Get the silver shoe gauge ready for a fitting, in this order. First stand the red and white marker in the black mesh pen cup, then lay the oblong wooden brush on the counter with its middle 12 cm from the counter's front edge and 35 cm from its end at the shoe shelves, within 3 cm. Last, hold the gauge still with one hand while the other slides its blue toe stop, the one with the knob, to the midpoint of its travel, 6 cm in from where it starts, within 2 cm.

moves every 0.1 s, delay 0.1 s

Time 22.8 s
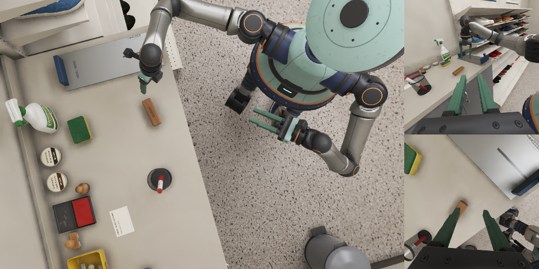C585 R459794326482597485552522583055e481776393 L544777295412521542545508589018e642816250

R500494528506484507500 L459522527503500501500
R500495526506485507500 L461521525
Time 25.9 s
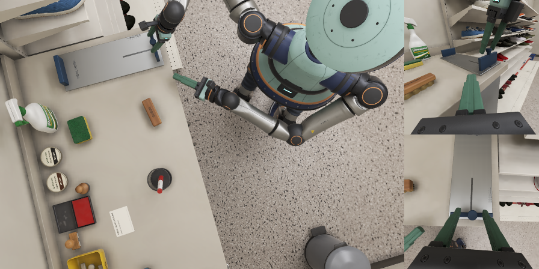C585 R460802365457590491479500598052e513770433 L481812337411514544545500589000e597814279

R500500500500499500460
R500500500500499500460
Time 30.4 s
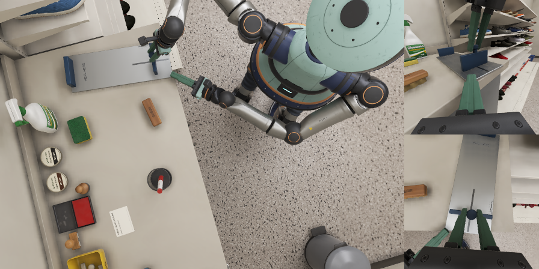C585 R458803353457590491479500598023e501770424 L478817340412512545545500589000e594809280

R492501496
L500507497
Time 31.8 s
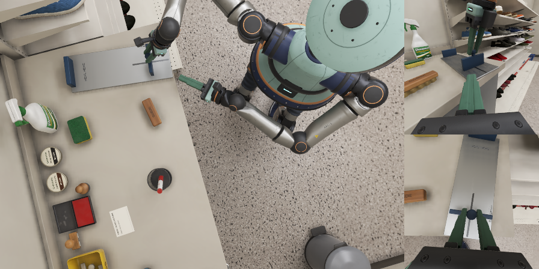C585 R456803352457590490479500598023e500770423 L488810334411514544545500590003e600809271

R495501517 L524488489500500500540
R495500519 L516491493500500500540
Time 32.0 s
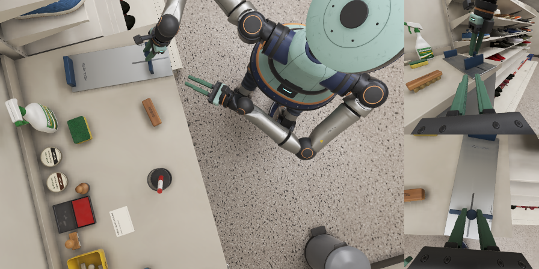C585 R455803355457590489477501597023e502769425 L495807330411514544545500589021e605810265

R495500518501501500500 L508495497500500500540
R495500518 L502498500500500500536
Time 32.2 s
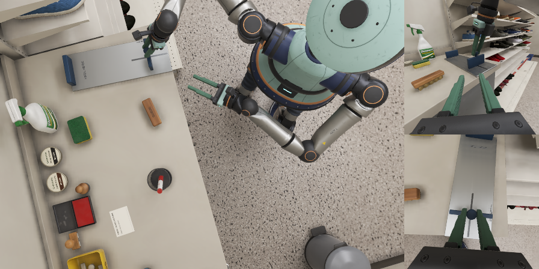C585 R454803358457590490477501597023e505769427 L497805329411514544545500589039e608810263

R495500517
R495501514500502500513
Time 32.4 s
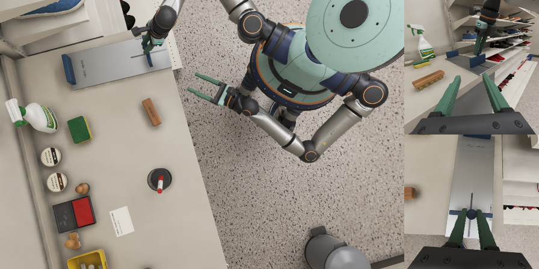C585 R453803362457590490477500597023e507769429 L498805329411514544544500590057e609810263

R497501509
hold
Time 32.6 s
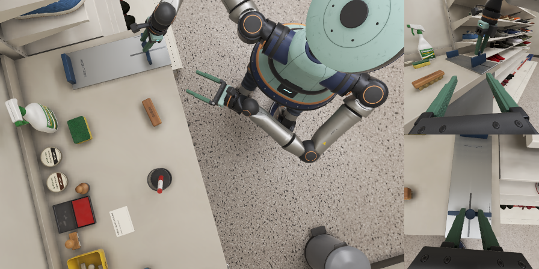C585 R452803364457590490478501598034e509769430 L498805329411514544545500590070e609810263

hold
R500500500501500500514
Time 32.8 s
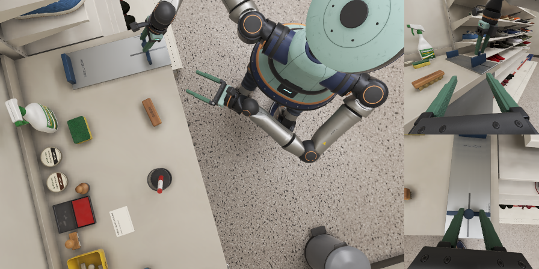C585 R452803364457590490479501598036e510769431 L498805329411514544545500590070e609810263

R500499500
R500497500
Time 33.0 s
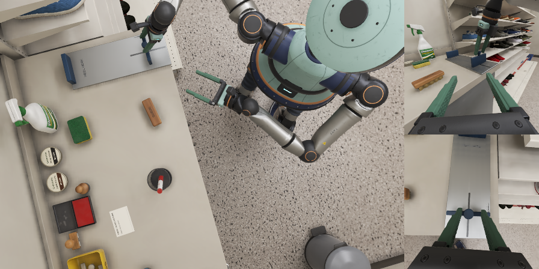C585 R452803365457590491478500598049e510769430 L497805329411514544545500590070e609810263

R501489500e497503499
R503480500500500500515e494502496
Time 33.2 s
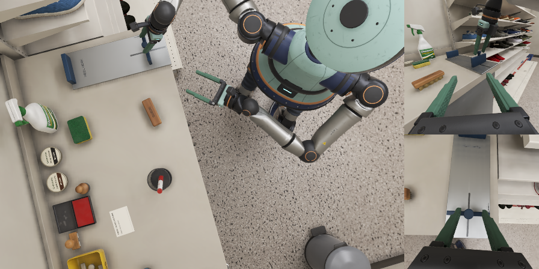C585 R452802365457590491478500598050e510768430 L497805329411514544545500590070e609810263

R509472500e493501495
R516468501500500500521e497495497
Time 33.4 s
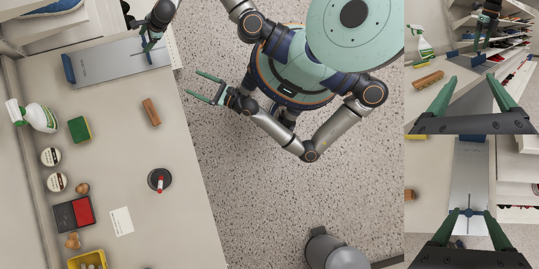C585 R453796365457590491478500598064e508769430 L497805329411514544545500590070e609810263

R521470501e504486501
R523475502e510480503
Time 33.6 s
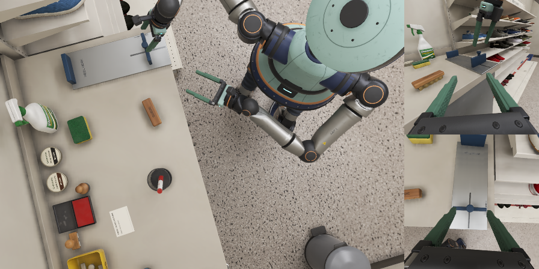C585 R458789365457590490478500598079e507768429 L497805329411514544545500590070e609810263

R519482501e511482504
R512488500e510484503
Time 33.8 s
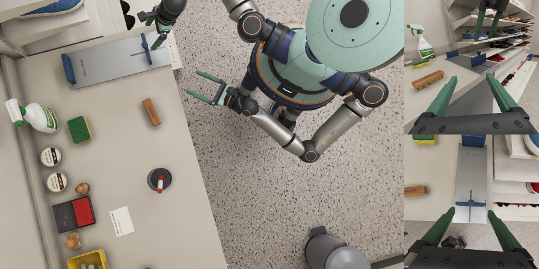C585 R463784365457590491478500598080e510764430 L497805329411514544545500590070e609810263

R505493500e506490501
Re502497500
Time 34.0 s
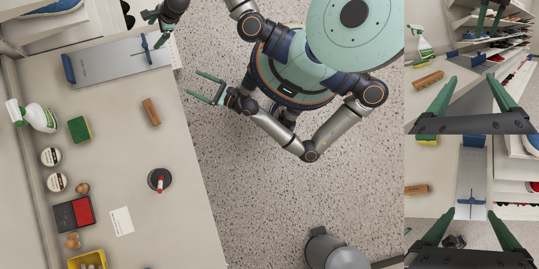C585 R465782365457590491478500598080e512760430 L497805329411514544545500590070e609810263

hold
L500500500
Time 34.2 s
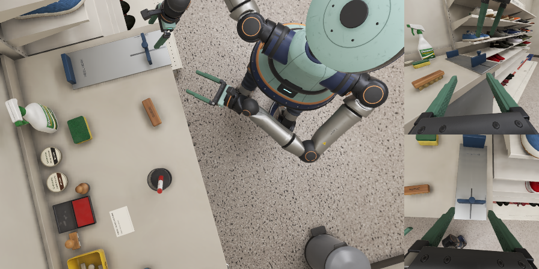C585 R465781365457590491478500598080e512760430 L497805329411514544545500590070e609810263

hold
hold
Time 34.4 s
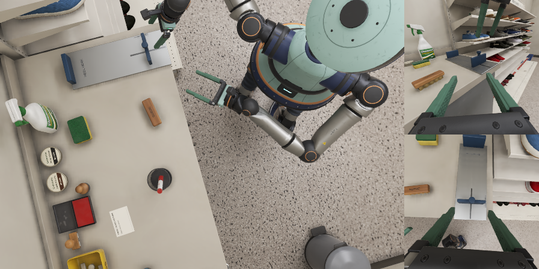C585 R465781365457590491478500598080e512760430 L498805329411514544545500590070e609810263

hold
hold
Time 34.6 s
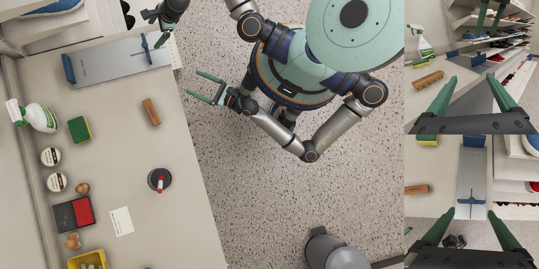C585 R465781365457590491478500598080e512760430 L497805329411514544545500590070e609810263

hold
hold
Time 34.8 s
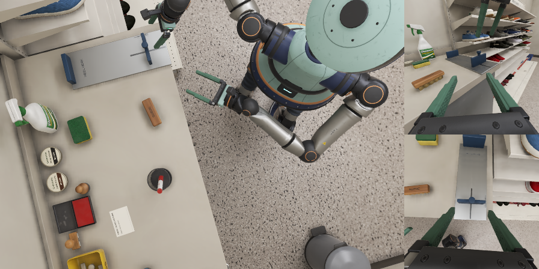C585 R465781365457590491478500598080e512760430 L497805329411514544545500590070e609810263

hold
hold
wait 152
done
